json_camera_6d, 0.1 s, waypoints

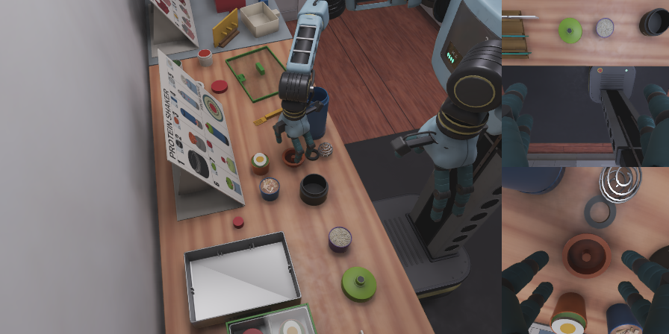R 121 -59 1048, 8 59 80, 52 66 -54, 72, tips 19 -44 131, 19 44 131, -19 44 131, -19 -44 131. L 301 20 625, 7 59 80, -20 -78 59, 112, tips 19 66 131, 19 -66 131, -19 -66 131, -19 66 131. Base. Camera 877, -8 -60 -80
{"right": {"position": [0.121, -0.059, 1.048], "rotation": [0.849, -0.460, 0.261, 0.523, 0.660, -0.540], "gripper": 0.072, "thumb": [0.019, -0.044, 0.131], "index": [0.019, 0.044, 0.131], "middle": [-0.019, 0.044, 0.131], "ring": [-0.019, -0.044, 0.131]}, "left": {"position": [0.301, 0.020, 0.625], "rotation": [-0.977, 0.204, -0.062, -0.200, -0.779, 0.595], "gripper": 0.112, "thumb": [0.019, 0.066, 0.131], "index": [0.019, -0.066, 0.131], "middle": [-0.019, -0.066, 0.131], "ring": [-0.019, 0.066, 0.131]}, "base": [0.000, 0.000, 0.000]}

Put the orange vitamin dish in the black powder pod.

{"right": {"position": [0.123, -0.055, 1.052], "rotation": [0.864, -0.440, 0.244, 0.498, 0.673, -0.548], "gripper": 0.072, "thumb": [0.019, -0.044, 0.131], "index": [0.019, 0.044, 0.131], "middle": [-0.019, 0.044, 0.131], "ring": [-0.019, -0.044, 0.131]}, "left": {"position": [0.301, 0.020, 0.625], "rotation": [-0.978, 0.202, -0.057, -0.196, -0.784, 0.590], "gripper": 0.112, "thumb": [0.019, 0.066, 0.131], "index": [0.019, -0.066, 0.131], "middle": [-0.019, -0.066, 0.131], "ring": [-0.019, 0.066, 0.131]}, "base": [0.001, 0.000, 0.001]}
